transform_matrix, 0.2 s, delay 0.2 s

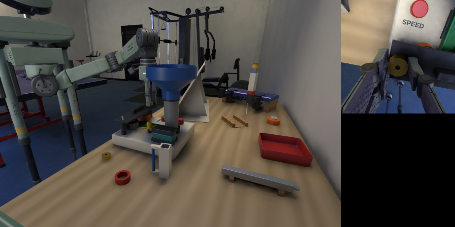R 720 257 120, 0 0 -100, 53 -85 0, 26. Base. Camera 1266 -190 313, -65 68 -34, 72 69 0
matrix: 0.849 0.528 -0.001 0.720 0.528 -0.849 -0.001 0.257 -0.001 0.000 -1.000 0.120; gripper: 0.026
base: 0.000 0.000 0.000

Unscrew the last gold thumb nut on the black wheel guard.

matrix: 0.651 0.759 -0.001 0.719 0.759 -0.651 -0.001 0.256 -0.001 0.000 -1.000 0.120; gripper: 0.016
